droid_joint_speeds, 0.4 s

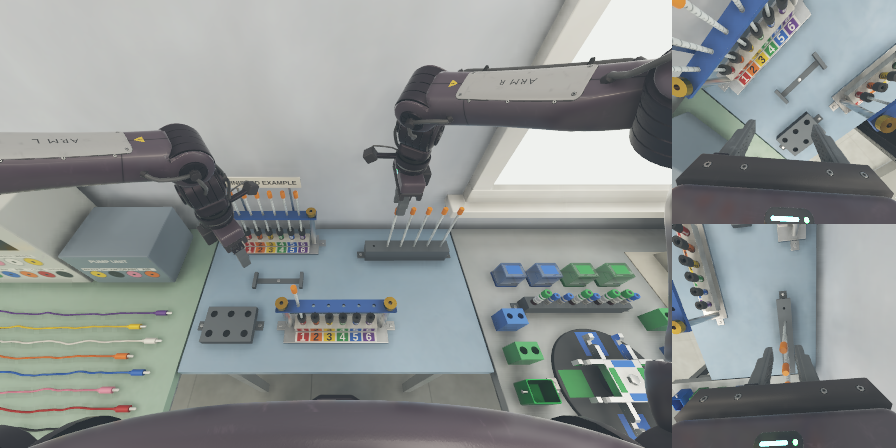R joints 112 21 -127 79 -65 25 57, 572 -156 1095, 0 0 -100, 100 0 0, 30. L joints 110 44 -127 103 -64 8 -83, 476 240 1042, 0 0 -100, -75 -66 0, 80. Torso joints 881. Base. Head 0 52. Camera 133 1 1585, 61 0 -79, 0 -100 0

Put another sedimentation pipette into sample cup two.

[-0.15, 0.03, 0.12, -0.06, -0.07, -0.12, -0.06, 0.92, 0.00, 0.00, 0.00, 0.00, 0.00, 0.00, 0.00, 0.27, 0.000, 0.000, 0.000, 0.000, 0.00, 0.00]
